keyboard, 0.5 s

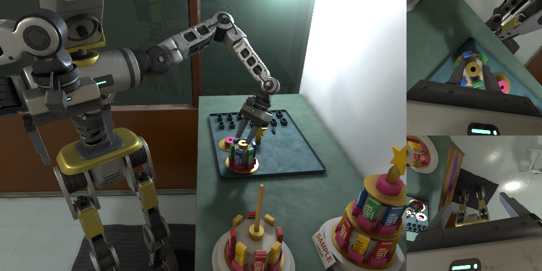R -244 305 438, 0 100 0, -82 0 -57, 110. L 136 578 859, -44 85 -30, -56 0 83, 41. Base. Camera 1525, -1 55 84, 100 2 0

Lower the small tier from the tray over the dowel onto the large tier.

L> f20
